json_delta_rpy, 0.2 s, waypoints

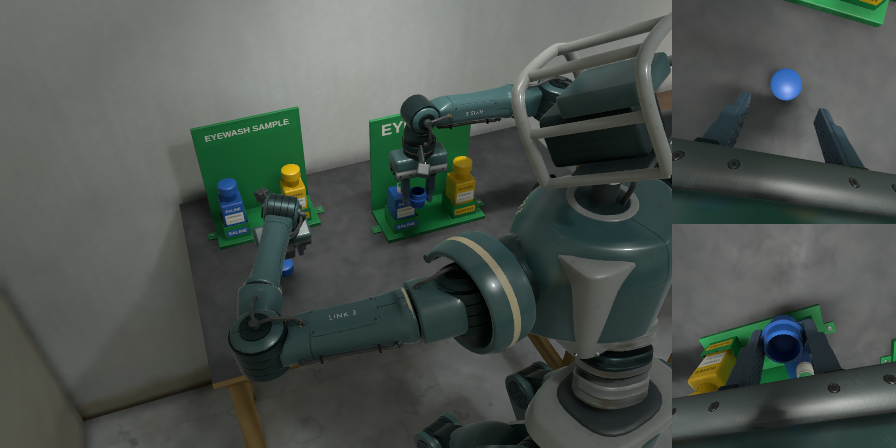R 434 31 145, -2 0 -100, 30 95 0, 41. L 503 335 84, 41 -10 -91, -23 -97 0, 69. Base. Camera -393 670 997, 66 -35 -66, -51 -86 -6

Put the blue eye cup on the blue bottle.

{"right": {"position": {"x": 30.8, "y": -2.9, "z": 21.4}, "rotation": {"roll": 0.5, "pitch": -0.3, "yaw": 20.6}, "grip": 0.32}, "base": {"forward": -0.2, "left": 0.0, "turn_left": 0.0}}
